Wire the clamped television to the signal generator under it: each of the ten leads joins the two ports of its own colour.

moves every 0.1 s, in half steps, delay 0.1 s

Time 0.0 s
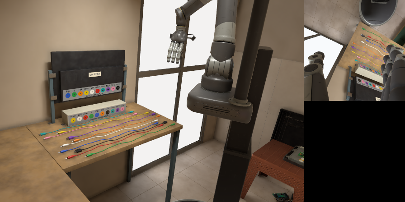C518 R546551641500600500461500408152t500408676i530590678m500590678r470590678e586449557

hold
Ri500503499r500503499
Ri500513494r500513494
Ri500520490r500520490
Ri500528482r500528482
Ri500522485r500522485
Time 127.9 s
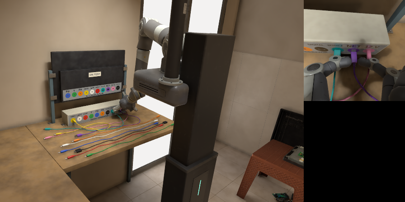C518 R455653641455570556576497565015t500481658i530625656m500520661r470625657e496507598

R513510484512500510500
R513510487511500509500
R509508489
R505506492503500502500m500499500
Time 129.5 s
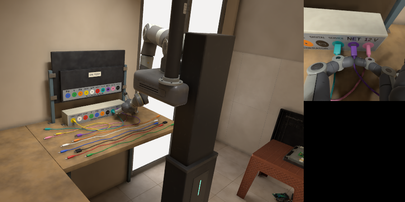C518 R458655638450562561576497565000t500488659i530625657m500509661r470625657e501514601

R479498522t500507495i500496503m500485491r500498502
R475498527t500515490i500493506m500473481r500495504
R476500525t500521486i500493506m500466473r500491507
R478498526t500520487i500492506m500467474r500492507
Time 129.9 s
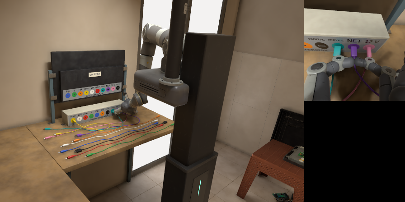C518 R457655639451562561576497565000t500489656i530621659m500508659r470623659e500514600

Ri500492506m500468475r500492506
Ri500492506r500492506
Ri500492505r500492505
R483498522t500518488i500493504m500469476r500494504
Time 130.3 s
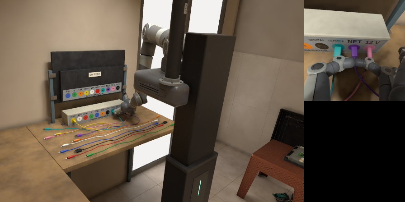C518 R456655639451562561576497565000t500490655i530612667m500508659r470612667e500514600

R491498513t500512493i500500499m500477484r500501500
R501498503t500498499i500512492m500497495r500511492e500502500
R502500501t500488503i500514490m500511501r500516488e494500498
R500500500t500487502i500512491m500514501r500513489e500498500
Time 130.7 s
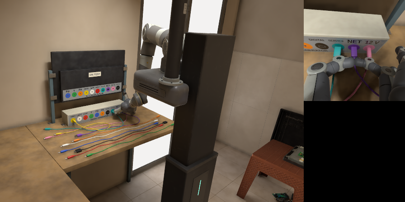C518 R457655639450561562576496565000t500488656i530614665m500509659r470614666e500514600

R503490495t500487503i500508493m500515502r500508493e504490501
R505478489t500488503m500512502
R508468484t500490502m500504501
R513462484500502500500t500497500i500502499m500499500
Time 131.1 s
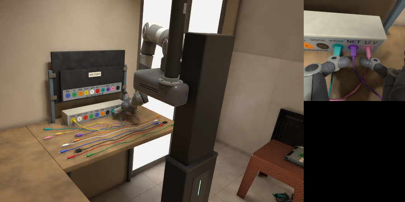C518 R457652638450561561576497565023t500477658i530623658m500523660r470624657e501511600

R519462486498512499500t500502500m500497500
R524462489499526497500t500504500
R529468493501532496500m500498500
R531476496499534494500t500502500e483476489
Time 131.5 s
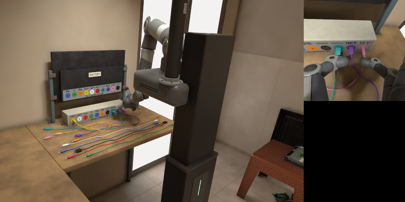C518 R462644635457562566582496557024t500475658i530625656m500522660r470624657e502503599

R537484502498536496500e479482489
R537488505499536497500e482488491
R543492504499536497500e492494495
R544496505498538496500
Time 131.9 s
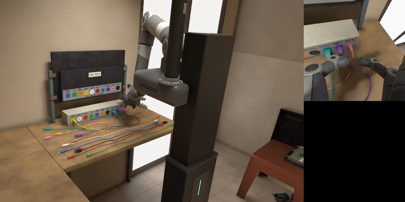C518 R470640635478564574594494533021t500476658i530625657m500521660r470624657e499498597

R546500506498538496500
R546502506498536496500
R549504506498536496500
R552506505498536496500
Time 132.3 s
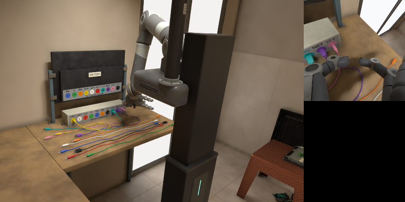C518 R481639636501566575600492506021t500476658i530625657m500521660r470624657e497497596

R551508502498536496500
R551508502497536498500
R551510502497536498500
R551512502495536497500
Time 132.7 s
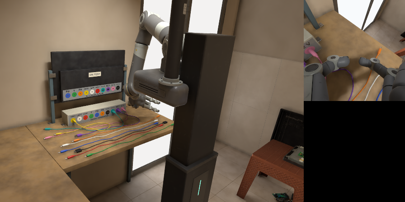C518 R493641637522567571597490479021t500476658i530625657m500521660r470624657e496498596

R549514501495536497500e510510507
R549514501497536498500
R547516502497536498500
R542518506494534498500
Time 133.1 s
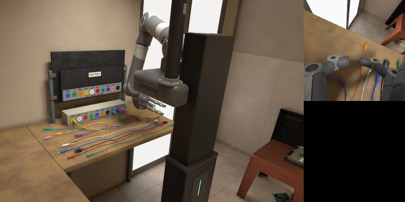C518 R505644637542569560587488453021t500476658i530625657m500521660r470624657e498500597

R537522510496528499500
R533524512497522501500
R521514509498512499500
hold
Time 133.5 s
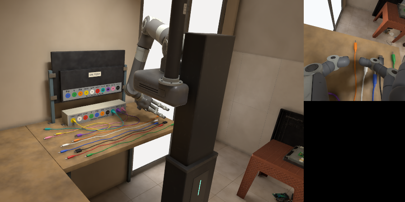C518 R514649638554570547575486435021t500476658i530625657m500521660r470624657e500505599

hold
R498500499500500500500
hold
R503502502
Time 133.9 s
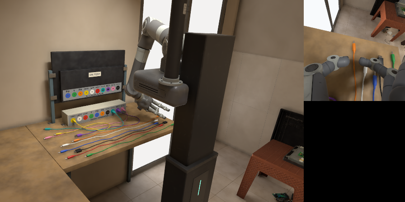C518 R514649639555570546574485434021t500476658i530625657m500521660r470624657e500505599

R519514515e521516509
R536530526
R539536528
R532534524
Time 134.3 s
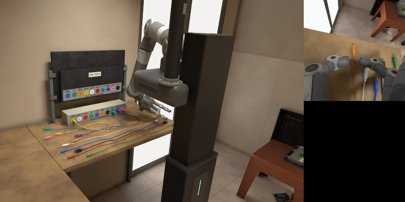C518 R519653642555570545573485434021t500476658i530625657m500521660r470624657e504509601

R522528517
R515522510
R508512505
hold
